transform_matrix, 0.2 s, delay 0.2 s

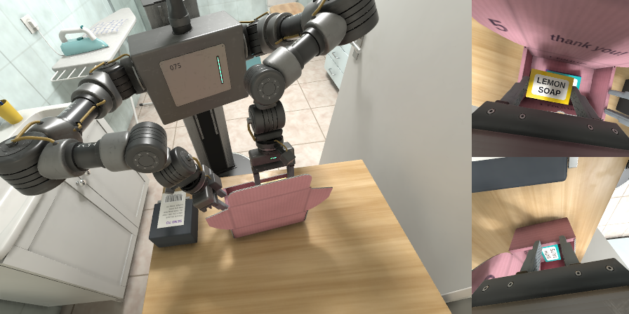R 503 -75 81, 7 38 -92, -99 17 0, 36. L 540 74 107, 37 -7 -93, -19 -98 -1, 80. Base. Camera 835 -94 645, -63 15 -76, 36 92 -12
right matrix: -0.153 -0.986 0.068 0.503 -0.910 0.167 0.380 -0.075 -0.386 -0.003 -0.922 0.081; gripper: 0.036
left matrix: 0.910 -0.192 0.367 0.540 -0.181 -0.981 -0.065 0.074 0.373 -0.007 -0.928 0.107; gripper: 0.080
base: 0.000 0.000 0.000

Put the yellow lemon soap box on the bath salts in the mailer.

right matrix: -0.154 -0.986 0.062 0.503 -0.915 0.166 0.369 -0.075 -0.374 0.000 -0.928 0.072
left matrix: 0.912 -0.178 0.369 0.537 -0.163 -0.984 -0.070 0.035 0.376 0.004 -0.927 0.057; gripper: 0.076
base: 0.000 0.000 -0.001
